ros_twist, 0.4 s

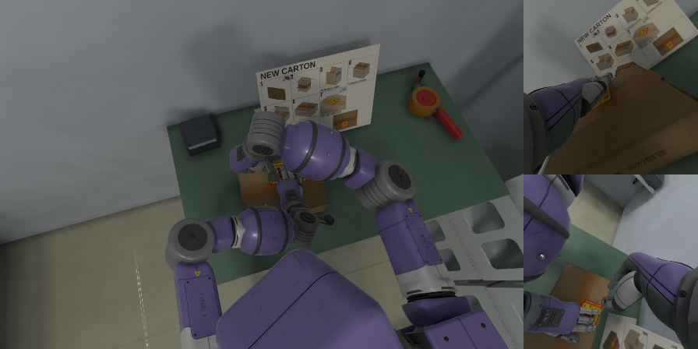R 523 8 268, 2 -41 -91, 26 88 -39, 9, tips 15 30 124, 15 64 125, 7 43 74, -10 40 66. L 486 -84 88, 23 -1 -97, -97 5 -23, 21, tips 56 -104 74, 27 -144 97, 14 -135 117, -18 -145 97. Base. Camera 248 80 987, 34 -10 -94, -29 -96 0

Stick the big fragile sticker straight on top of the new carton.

right_twist: {linear: {x: 0.000, y: 0.000, z: 0.000}, angular: {x: 0.00, y: 0.00, z: 0.00}}
right_gripper: {position: 0.009}
right_thumb: {thumb_x: 0.000, thumb_y: 0.000, thumb_z: 0.000}
right_index: {index_x: 0.000, index_y: 0.000, index_z: 0.000}
right_middle: {middle_x: 0.000, middle_y: 0.000, middle_z: 0.000}
right_ring: {ring_x: 0.000, ring_y: 0.000, ring_z: 0.000}
left_twist: {linear: {x: 0.000, y: 0.001, z: 0.001}, angular: {x: 0.01, y: -0.02, z: 0.00}}
left_gripper: {position: 0.023}
left_thumb: {thumb_x: 0.000, thumb_y: 0.000, thumb_z: 0.000}
left_index: {index_x: 0.000, index_y: 0.000, index_z: 0.000}
left_middle: {middle_x: -0.014, middle_y: -0.026, middle_z: -0.015}
left_ring: {ring_x: 0.000, ring_y: 0.000, ring_z: 0.000}
cmd_vel: {linear: {x: 0.000, y: 0.000}, angular: {z: 0.000}}
